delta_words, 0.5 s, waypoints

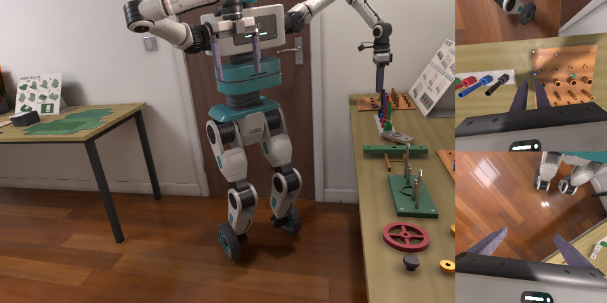R 14 188 1109, 0 100 0, 91 0 42, 128. L 654 418 1521, -1 100 -1, 23 1 97, 18. Base. Camera 1264, -5 39 92, 99 13 0

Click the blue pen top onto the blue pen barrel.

R right 0 tipaway 0 L right 3 down 67 away 13 cw 2 B500500500
